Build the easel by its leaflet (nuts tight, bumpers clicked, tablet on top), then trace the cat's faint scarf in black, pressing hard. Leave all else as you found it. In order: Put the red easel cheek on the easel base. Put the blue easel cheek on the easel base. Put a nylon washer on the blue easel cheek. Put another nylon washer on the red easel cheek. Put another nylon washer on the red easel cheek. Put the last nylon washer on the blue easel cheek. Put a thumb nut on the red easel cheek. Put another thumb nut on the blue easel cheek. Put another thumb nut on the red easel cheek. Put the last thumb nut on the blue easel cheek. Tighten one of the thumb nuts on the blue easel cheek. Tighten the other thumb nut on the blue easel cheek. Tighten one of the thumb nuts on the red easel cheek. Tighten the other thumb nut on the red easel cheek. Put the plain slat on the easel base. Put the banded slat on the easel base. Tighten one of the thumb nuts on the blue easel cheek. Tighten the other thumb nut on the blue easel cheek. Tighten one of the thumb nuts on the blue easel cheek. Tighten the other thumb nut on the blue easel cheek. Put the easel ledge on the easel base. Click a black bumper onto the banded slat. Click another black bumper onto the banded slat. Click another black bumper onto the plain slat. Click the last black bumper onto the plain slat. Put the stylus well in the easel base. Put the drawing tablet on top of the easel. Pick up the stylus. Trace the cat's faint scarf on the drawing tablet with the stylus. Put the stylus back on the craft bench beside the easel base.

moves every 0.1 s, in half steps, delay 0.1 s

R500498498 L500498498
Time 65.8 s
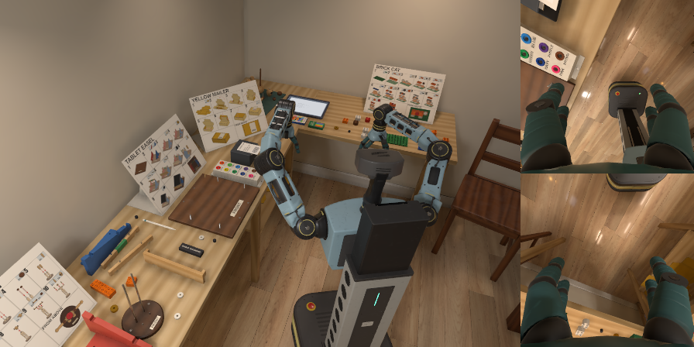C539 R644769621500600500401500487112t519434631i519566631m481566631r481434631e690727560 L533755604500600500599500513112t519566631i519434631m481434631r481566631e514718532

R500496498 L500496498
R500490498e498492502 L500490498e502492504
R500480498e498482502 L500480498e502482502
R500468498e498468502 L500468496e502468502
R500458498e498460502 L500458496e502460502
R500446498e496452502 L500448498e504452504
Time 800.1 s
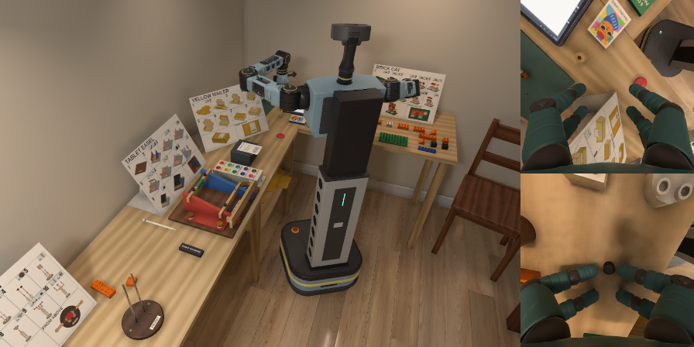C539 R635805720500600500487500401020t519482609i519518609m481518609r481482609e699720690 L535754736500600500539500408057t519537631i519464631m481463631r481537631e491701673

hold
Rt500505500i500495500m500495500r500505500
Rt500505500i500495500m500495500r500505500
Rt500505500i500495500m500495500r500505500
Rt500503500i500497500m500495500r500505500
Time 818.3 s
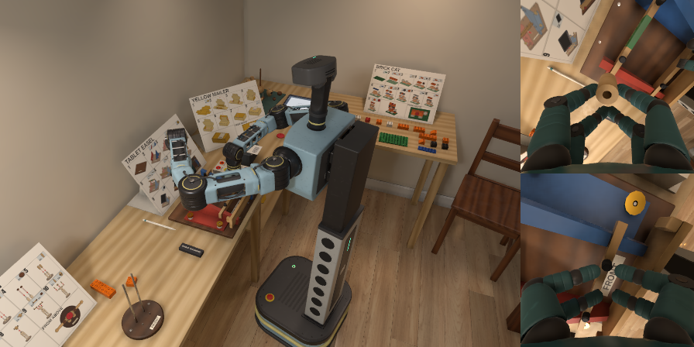C539 R477785564501600500600499499016t519484609i519516609m481515609r481485609e528721621 L427753543501600500599500517020t519518630i519482631m481497631r481506630e453702471

Rm500502500r500498500
hold
Rm500501500r500499500
R507488509 L506498519
R518468524e509480529 L513498550
R537456554 L519498590500500502500
R560458586 L528500625
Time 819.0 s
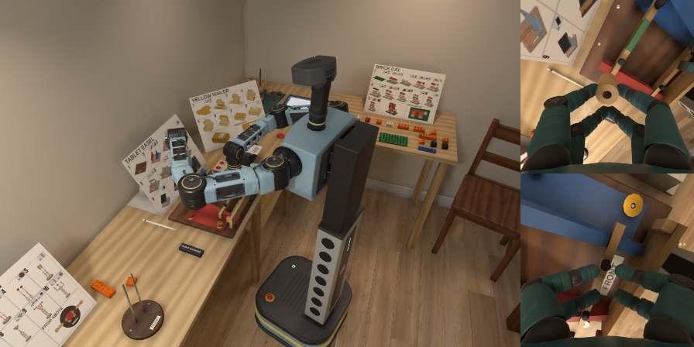C539 R479782566501600500600499499016t519484609i519516609m481516609r481484609e530719625 L428753547501600500599499517020t519518630i519482631m481497631r481506630e451702477

R579468612 L532498646500500504500
R588478625 L537498656499500506500e496494648
R592482630 L537498658499502506500
R592484628e620478588 L537502658499502506500
R589484621e623474574 L533520652
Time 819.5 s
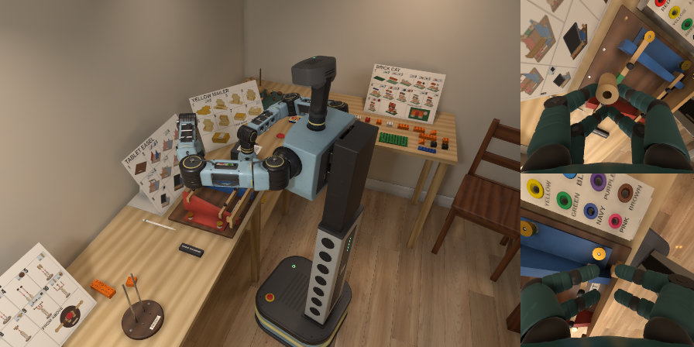C539 R495776590500600500600500499016t519484609i519516609m481516609r481484609e551715647 L434754578499600498599502517020t519518630i519482631m481497631r481506630e451702508

R580486608e615472557 L531550640501500506500
R560492582 L524586607
R536494548 L515616568
L507624531
L501618508
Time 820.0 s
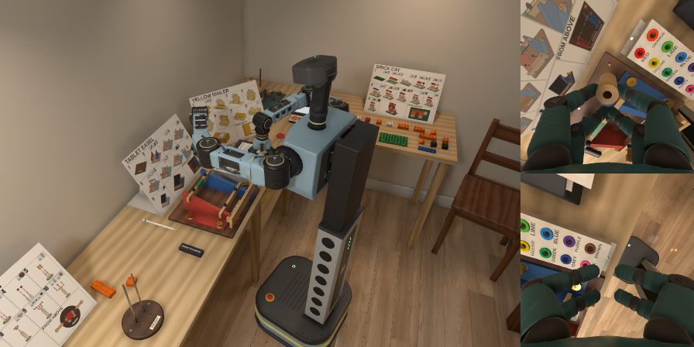C539 R508774608500600499600500499016t519484609i519516609m481516609r481484609e568711655 L439766602497600497599504517020t519518630i519482631m481497631r481506630e460706529

R500500496500500498500 L500588498
L500550498
R502500498
hold
hold
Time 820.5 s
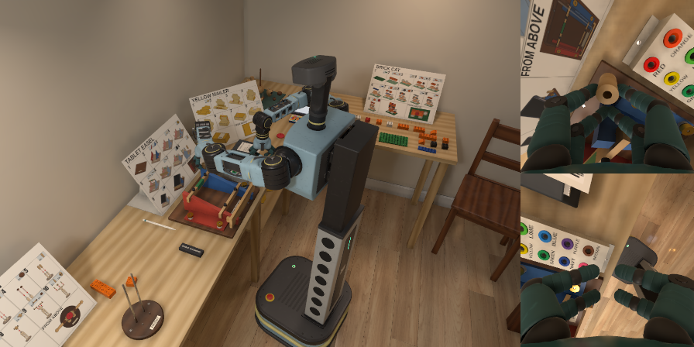C539 R508774609501600500600499499016t519484609i519516609m481516609r481484609e568711655 L439783604496600498599504517020t519518630i519482631m481497631r481506630e464714532

hold
hold
L500498496
R500500496 L501498494
R498500496 L499498494
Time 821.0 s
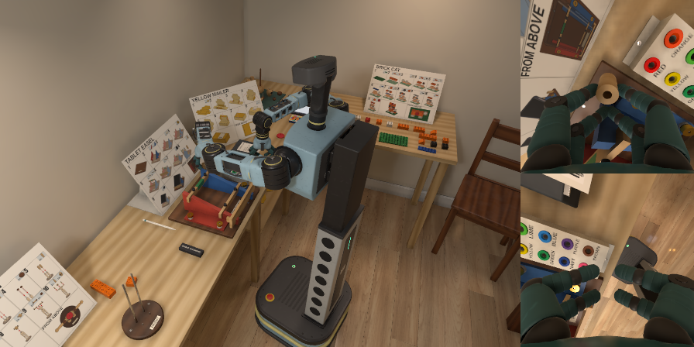C539 R508774609501600499600499499016t519484609i519516609m481516609r481484609e568711655 L439783603496600498599504517020t519518630i519482631m481497631r481506630e463714532

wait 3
R502498498
hold
L502502496
L503506494500500498500
L501510492500500496500
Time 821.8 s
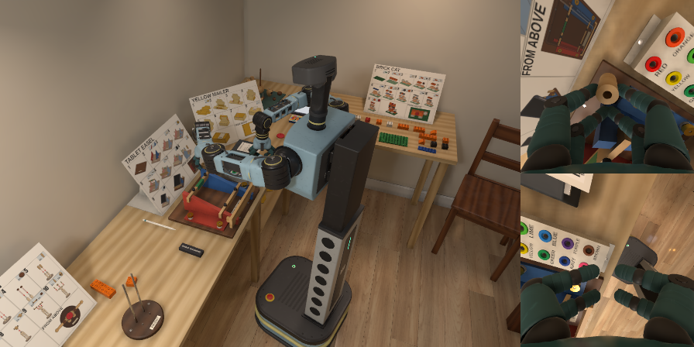C539 R508774609501600500600499499016t519484609i519516609m481516609r481484609e568711655 L438783603496600498599504517020t519518630i519482631m481497631r481506630e463714532

L499512492
L501512494500500496500
L502512496
L502512496
L502514496
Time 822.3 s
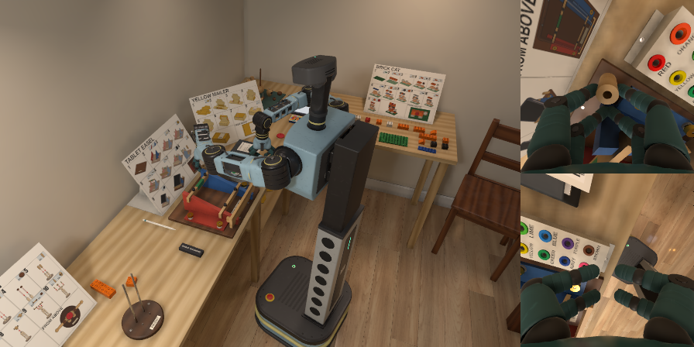C539 R508774609501600500600499499016t519484609i519516609m481516609r481484609e568711655 L438786602499600498599502516020t519518630i519482631m481497631r481506630e464716532

L500514496
L502512496
L500512496
L502512498
L500510498
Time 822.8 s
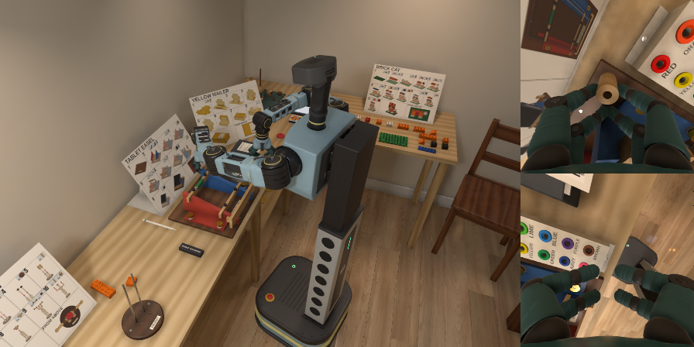C539 R508774609501600500600499499016t519484609i519516609m481516609r481484609e568711655 L438789602499600498599502516020t519518630i519482631m481497631r481506630e465717532

hold
Li501543467
L502500496
hold
hold
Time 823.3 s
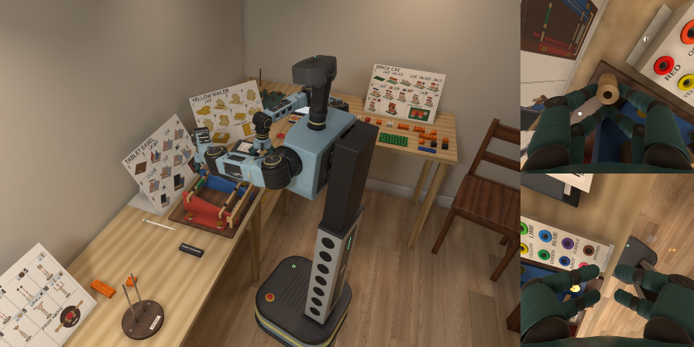C539 R508774609501600499600499499016t519484609i519516609m481516609r481484609e568711655 L438790602499600498599502516020t519519630i519483630m481497631r481506630e465718533

Lt500480492i501533481m500530478r500471480
Lt500494498i500511496m500510495r500491495
Lt500501500i500499500m500499500r500501500
Lt500503500i500497500m500497500r500503500
Lt500505500i500495500m500494500r500506500
Lt500507500i500493500m500484500r500513500
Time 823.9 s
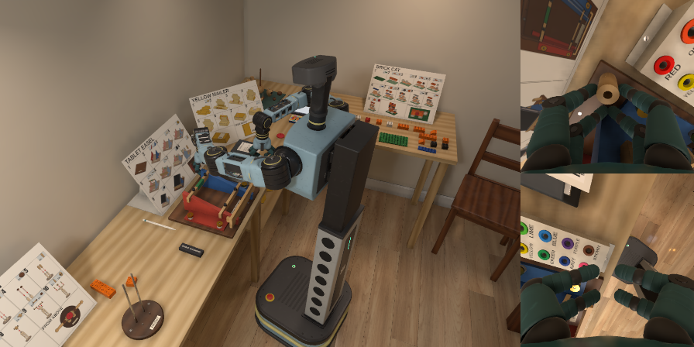C539 R508774609501600499600499499016t519484609i519516609m481516609r481484609e568711655 L438790602499600498599502517027t519523631i519479630m481493631r481510631e465718533

Lt500504500i500495500m500485500r500512500
Lt500499501i500500501m500488500
Lt500496500r500505500
hold
Lt500498500
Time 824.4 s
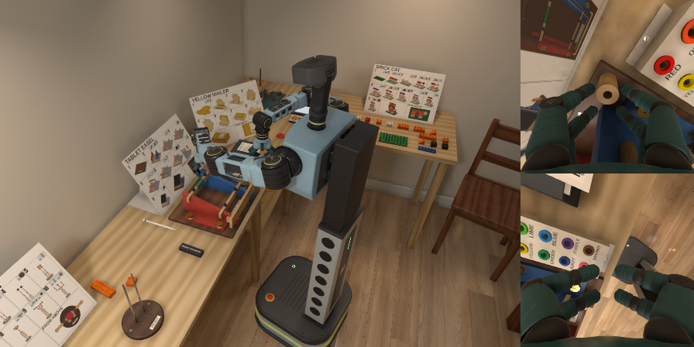C539 R508774609501600499600499499016t519484609i519516609m481516609r481484609e568711655 L438790602499600498599502517029t519523631i519477631m481477631r481522631e465718533

Li500501500
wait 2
Rt500499501i500501501m500500501r500500501
Rt500493509i500507509m500507509r500493509
Rt500478520i500523520m500522520r500478520
Rt500462521i500539521m500539521r500461521
Rt500459512i500541513m500541513r500459513
Ri500527505m500527505r500473505
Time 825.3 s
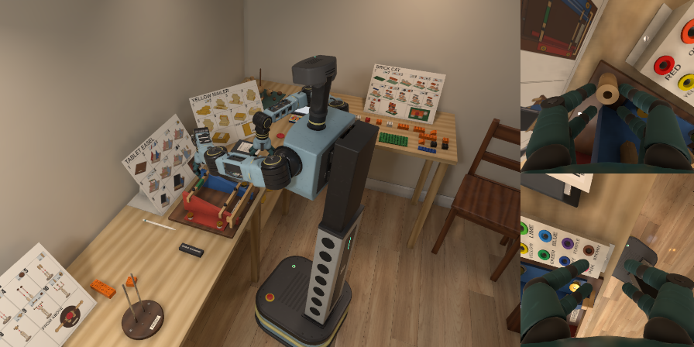C539 R508774609501600499600499499073t519454631i519543630m481543630r481457630e568711655 L438790602499600498599502517029t519523631i519477631m481477631r481523631e465718533

Rt500487499i500516500m500516500r500484500
Rm500507499
hold
R504494504 L502490496t500507500i500493500m500493500r500507500
R514478525504500500500 L505464494t500519500i500481500m500481500r500519500
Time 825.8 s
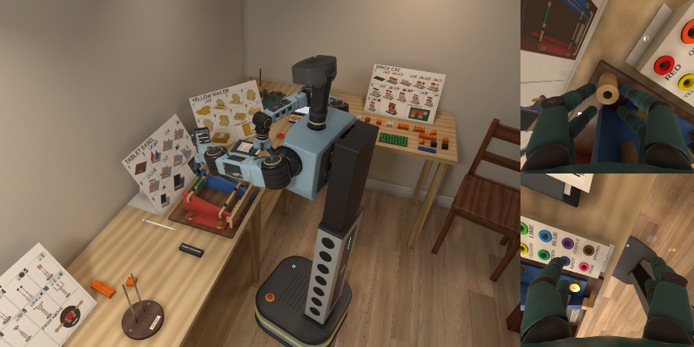C539 R508774609501600500600499499112t519434631i519566631m481566631r481434631e568711655 L438790602499600498599502517029t519523631i519477631m481477631r481523631e465718533

R527456551508500501500 L507432489500496498500t500529500i500470500m500470500r500530500e474466475
R541434578512500501500 L517398473503486492500t500528500i500471500m500471500r500529500
R551418599516500500500 L528378459505476488500i500480499m500480499
R558408610518500500500 L535366445506470482500
R557406614520500500500 L540364440506468480500
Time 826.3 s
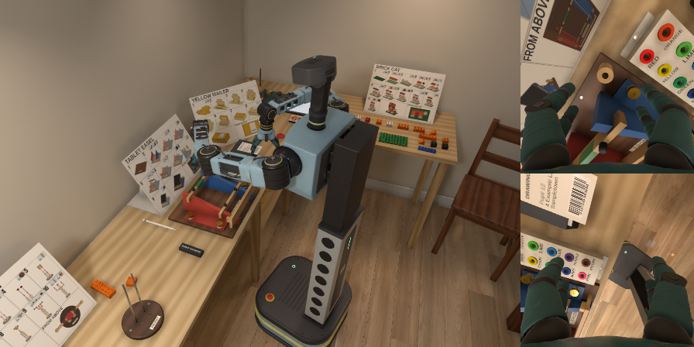C539 R515763623500600506600500499112t519434631i519566631m481566631r481434631e583704658 L442773598502600501597498525096t519557631i519444632m481444632r481555631e456710521

R556410608518500500500 L540372440506470480500
R549422595516500500500 L535390447506474484500e476462435
R534448562 L524428464e487476465
Le495484487
L505490492498498496500
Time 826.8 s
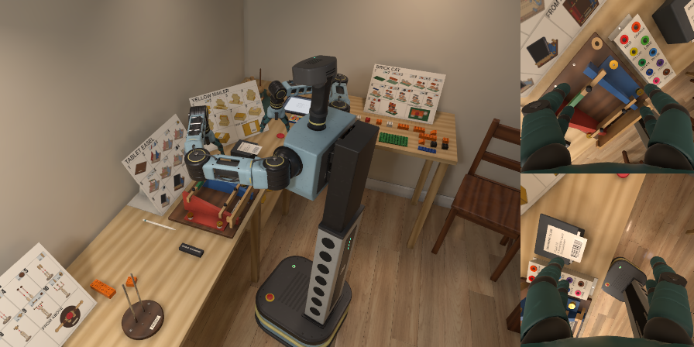C539 R524747642499599516600501499112t519434631i519566631m481566631r481434631e597699657 L448751589511599507590488541100t519558631i519442631m481442631r481558631e451704509

hold
hold
hold
B501496498
B503487492
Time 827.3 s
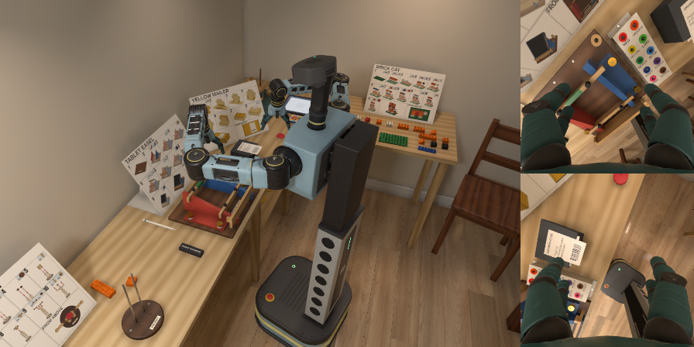C539 R525746643500599517600500499112t519434631i519566631m481566631r481434631e598699658 L449750588512599506590486542100t519558631i519442631m481442631r481558631e451703509

B505473485
B507460477
B509450471
B510444467
B510440466
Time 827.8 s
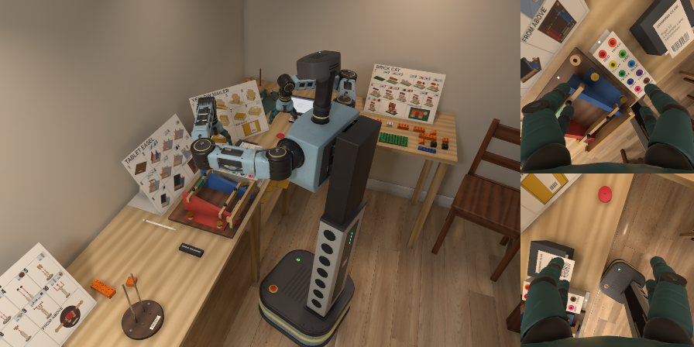C539 R538746659501598517600500493112t519434631i519566631m481566631r481434631e612699669 L459750608513599505592486536100t519558631i519442631m481442631r481558631e457703530

B510441466
B509445468
B508452472
B507462478
B505476486
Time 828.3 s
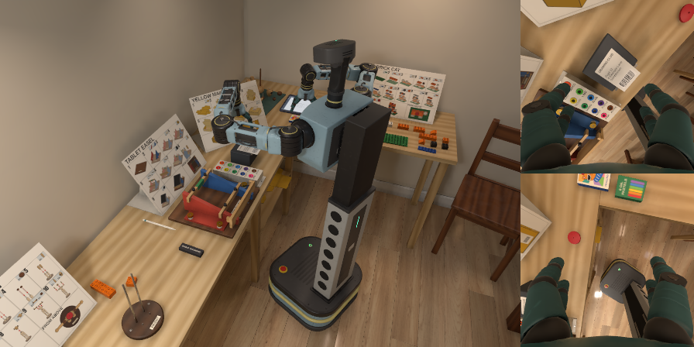C539 R569747690503599517598501481112t519434631i519566631m481566631r481434631e644699691 L484750649513599503596487525100t519558631i519442631m481442631r481558631e472703572

B502489493
B503494494
B509490488
B516481478
B521471468
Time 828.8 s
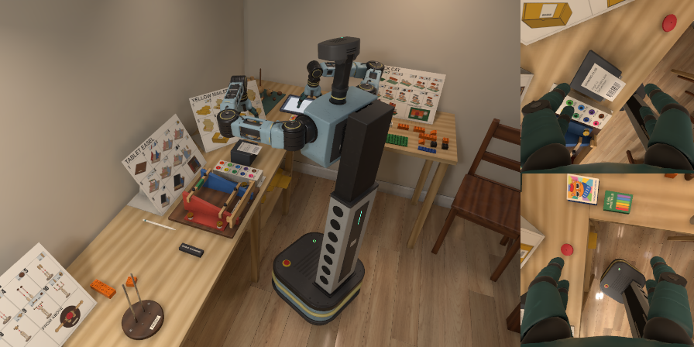C539 R575745695504598518597500477112t519434631i519566631m481566631r481434631e651699696 L489750658514599504597486521100t519558631i519442631m481442631r481558631e475703585

B526463459
B531456451
B535450445
B538446441
B540443438
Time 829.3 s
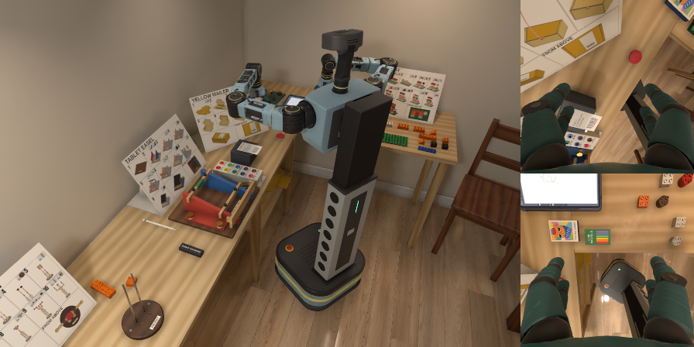C539 R602746723506598516592500462112t519434631i519566631m481566631r481434631e678699710 L510750700514599501599486505100t519558631i519442631m481442631r481558631e485703632

B541441435
B541441435
B540442436
B538445439
B536449443
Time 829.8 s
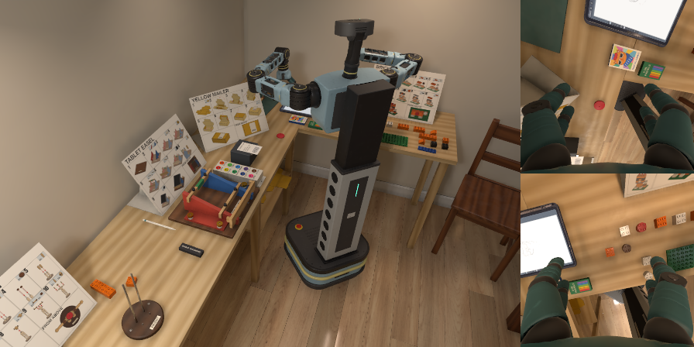C539 R644747752510599514581500442112t519434631i519566631m481566631r481434631e716699722 L551750751514599497597486482100t519558631i519442631m481442631r481558631e510703689

B533454449
B528460456
B523468465
B517477474
B511485483
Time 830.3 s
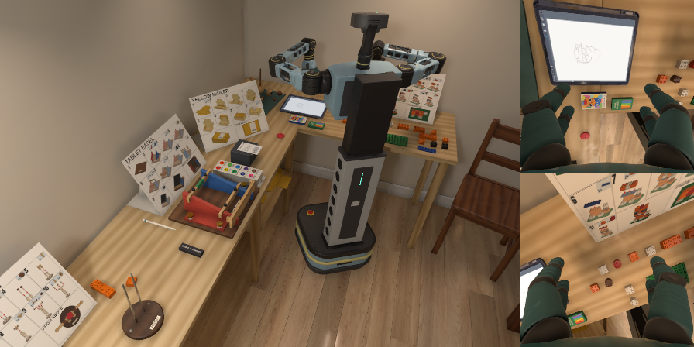C539 R678747766511599512571501430112t519434631i519566631m481566631r481434631e741699725 L586750780513599495593486467100t519558631i519442631m481442631r481558631e532703723

hold
hold
hold
hold
hold
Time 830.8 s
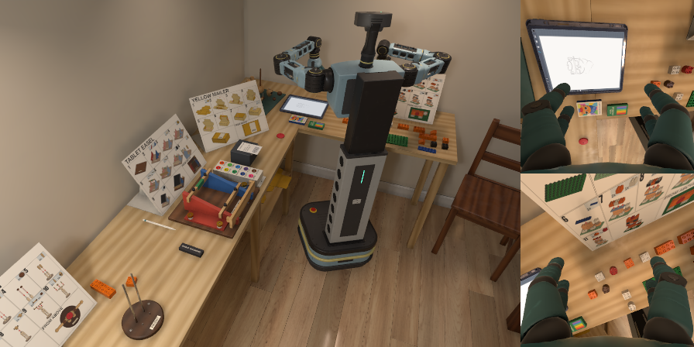C539 R682746766512598512570500428112t519434631i519566631m481566631r481434631e743699725 L589750782513599495593486465100t519558631i519442631m481442631r481558631e534703725

hold
hold
hold
hold
L496502502
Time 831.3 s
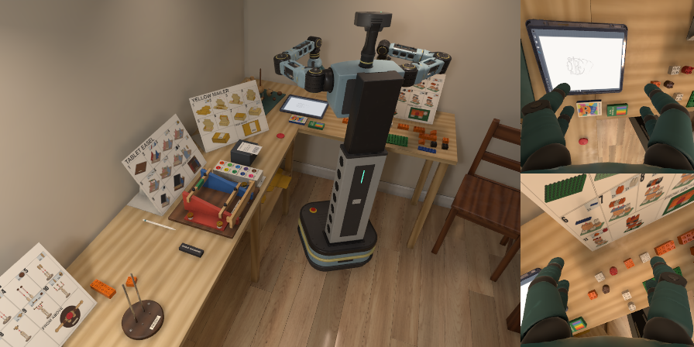C539 R682746767512599512570500428112t519434631i519566631m481566631r481434631e743699725 L590750783513599495593486465100t519558631i519442631m481442631r481558631e535703725

L480520516500500498500
L452550538498500496500
L412588560499500494500
L375620566
L348640558502498500500
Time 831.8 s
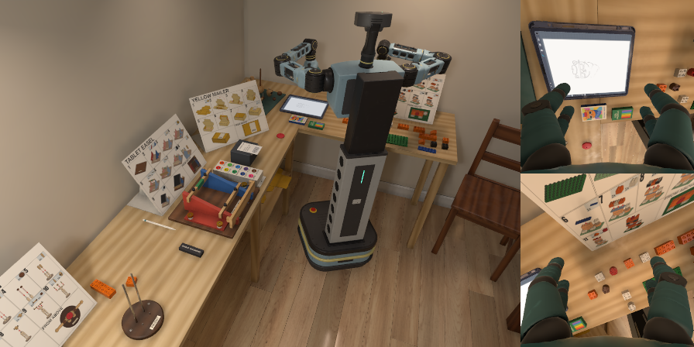C539 R682746767512599512570501428112t519434631i519566631m481566631r481434631e743699725 L581759790516599494592483465100t519558631i519442631m481442631r481558631e536708725

L344636537504498504500
L366610517503500506500
L411568503503500506500
L456532498
hold
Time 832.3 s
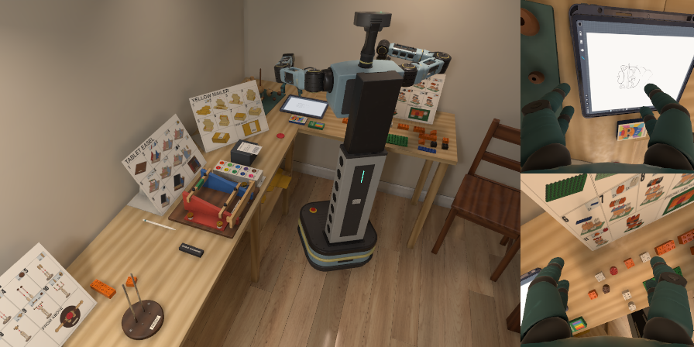C539 R682746767512599512570500428112t519434631i519566631m481566631r481434631e743699725 L555783796514599494593484466100t519558631i519442631m481442631r481558631e536716724

hold
hold
hold
hold
L500520496
L500544496
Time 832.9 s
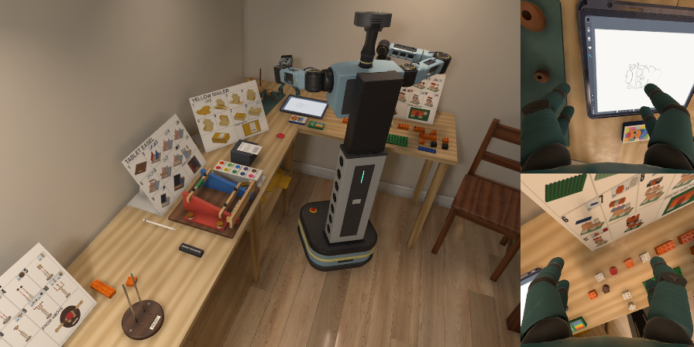C539 R682746767512599512570500428112t519434631i519566631m481566631r481434631e743699725 L554783796513599495593486466100t519558631i519442631m481442631r481558631e536716724

L500564496
L500566496
L500558496
L503546494
L507526493
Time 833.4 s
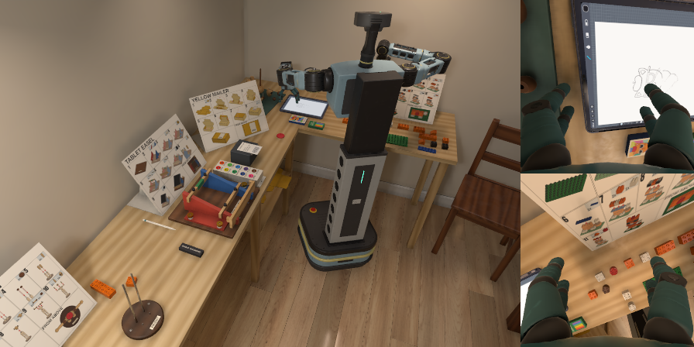C539 R682746767512599512570500428112t519434631i519566631m481566631r481434631e743699725 L554795796513599495593486466100t519558631i519442631m481442631r481558631e541721725

L513512491502502500500e500500500
L519502492
L523498494
L528498497500502500500
L536498500500504500500
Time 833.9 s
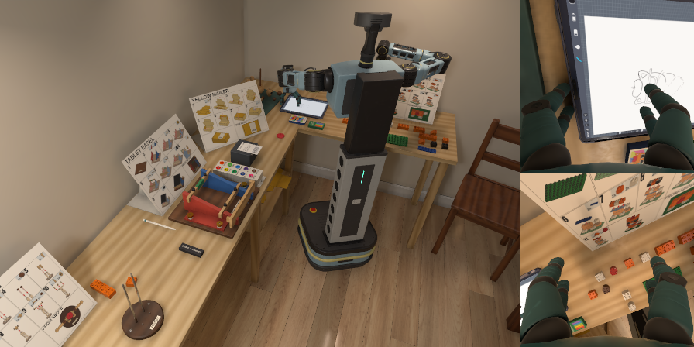C539 R682746767512599512570500428112t519434631i519566631m481566631r481434631e743699725 L557798795513599495593486465101t519558631i519441631m481441631r481558631e541722725

L550498503500508500500
L562496504500510498500i500505502m500505502
L572496505500510498500i500508503m500509503
L578496504500510498500i500511503m500511503
L578498504500510500500i500512503m500512503
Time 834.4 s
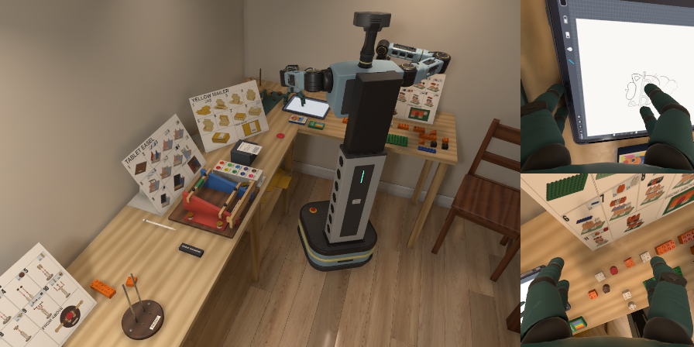C539 R682746767512598512570500428112t519434631i519566631m481566631r481434631e743699725 L565798796513599494591486461107t519558631i519435629m481434629r481558631e545722726

L574498503500510500500i500512503m500514504
L566496502500510498500i500512502m500514503
L556496501500508498500i500512502m500515503
L546498498500508498500i500511502m500514503
L538498498i500510502m500513503
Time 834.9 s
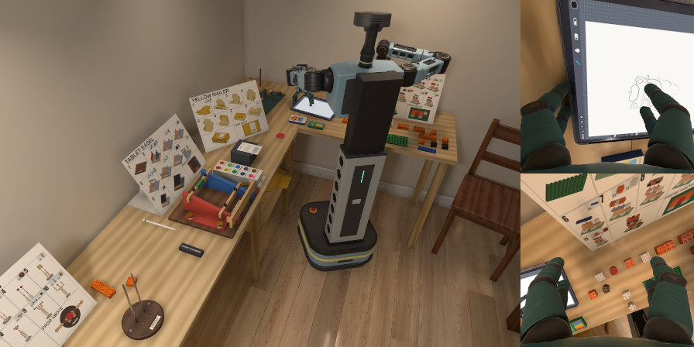C539 R682746767512599512570500428112t519434631i519566631m481566631r481434631e743699725 L579798798512599493589486456100t519558631i519442631m481440630r481558631e555722729

Lm500513503
hold
L502496498i500507501
L496494502i500505501
L492478501i500503501
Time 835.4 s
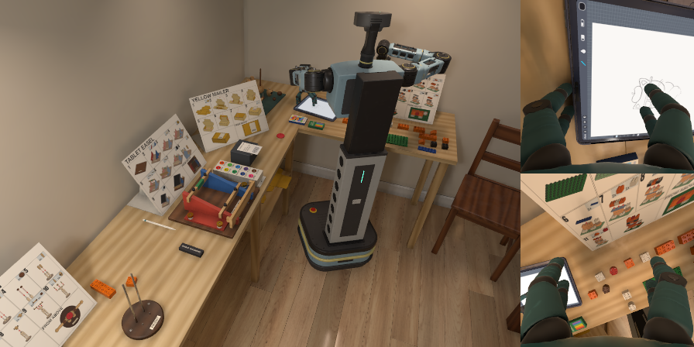C539 R682746767512599512570500428112t519434631i519566631m481566631r481434631e743699725 L582798798512599493588486454095t519558631i519447632m481444632r481558631e558722730

L494456501i500501501m500507501
L496430500i500498500m500505500
L496416498i500494499m500499500e466462503
L496434496m500493499
Lm500492499
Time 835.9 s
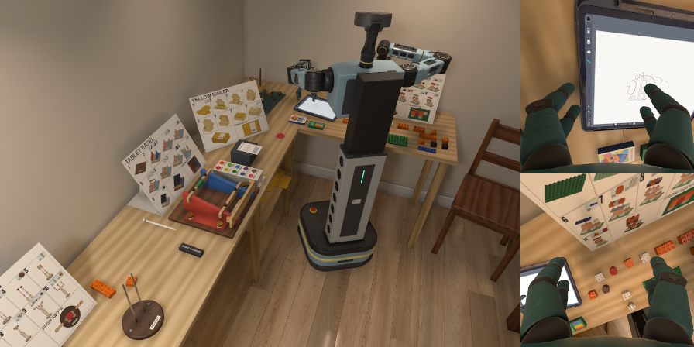C539 R682746767512599512570500428112t519434631i519566631m481566631r481434631e743699725 L582787799512599494588486454096t519558631i519445632m481450633r481558631e551717730

L498488496m500493498
hold
Li500499499m500498499
hold
hold
R498498504500530502500t500505500i500495500m500494500r500505500 L498486480502508504500
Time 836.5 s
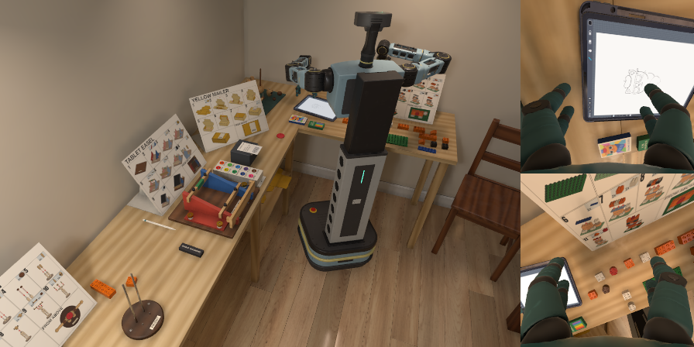C539 R682746767512599512570500428112t519434631i519566631m481566631r481434631e743699725 L581784799512599493588486454099t519558631i519442631m481442631r481558631e551716730

R495498510498558502500 L498472462505518507500
R495498514498582504500t500505500m500495500 L494456439507532511500
R493498511498588504500t500504500i500496500m500496500r500503500 L491448427509540513500
R495498512500588504500t500501500i500499500m500498500r500501500 L492446421511542513500
R495498510500588504500t500504501i500493502m500492502r500507502 L493450423509538511500e437472470
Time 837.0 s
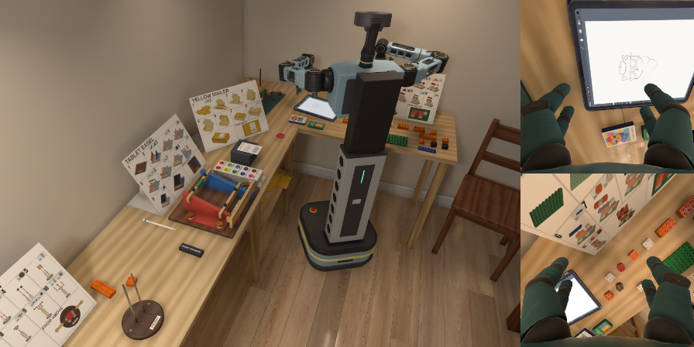C539 R681746769513599504530500405103t519441631i519560632m481559631r481439632e740699729 L581778789505600497578494438099t519558631i519442631m481442631r481558631e537713725

R497498510502588504500t500501500i500498500m500499500r500502500 L495464445505526509500
R497498510502588504500t500504501i500494501m500494501r500505501
R497500510502588504500t500509502i500487502m500486502r500512502
R497500510502588504500t500501500i500499500m500498500r500501500e495496506 Le504502502
R497500508504590504500t500496498i500505498m500506498r500496498
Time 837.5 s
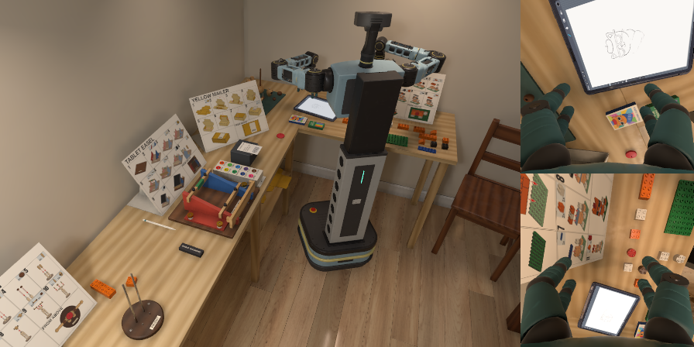C539 R681746771511599497466500406087t519447633i519551633m481549633r481448633e738700731 L580772781500600500569500428099t519558631i519442631m481442631r481558631e531710722

R497498508504590504500t500494498m500510498 L500498496
R497498506504590504500
R497498508504588504500
R499498508506588503500
R497498508506588501500
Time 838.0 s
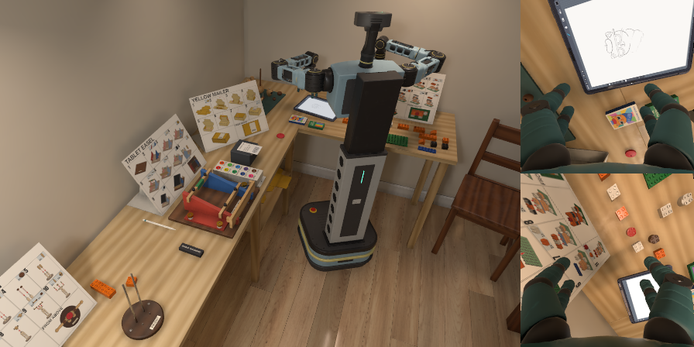C539 R680746774504600494416500446100t519442631i519558631m481558631r481442631e739700730 L580772781500600500569500428099t519558631i519442631m481442631r481558631e531710722

R497498508506588501500
R497498508504588500500
R497498508506588501500e502494500
R497498508506590501500
R495498510506590501500
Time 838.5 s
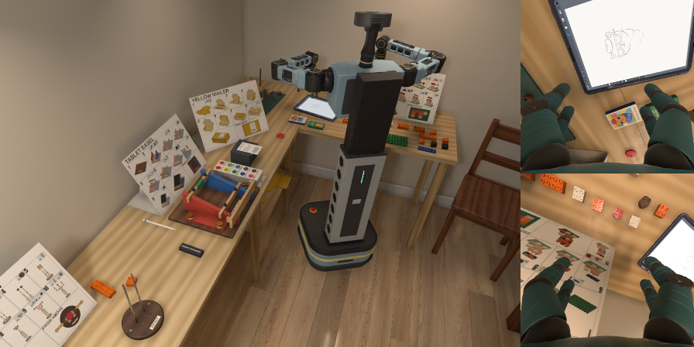C539 R680746776501600496400501502100t519442631i519558631m481558631r481442631e739700730 L580772781500600500569500428099t519558631i519442631m481442631r481558631e531710722

R495498510504588498500
R495498512504588498500
R495498512504584496500
R497498508504560498500
hold
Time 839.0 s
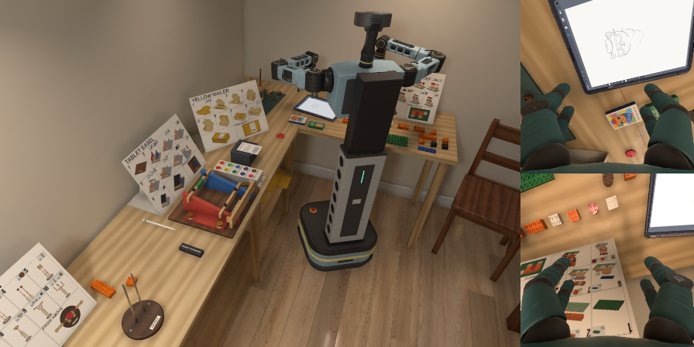C539 R679746779500600499426501567100t519442631i519558631m481558631r481442631e738700731 L580772781500600500569500428099t519558631i519442631m481442631r481558631e531710722

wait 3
R498500498500500500500
hold
L500500498
hold
hold
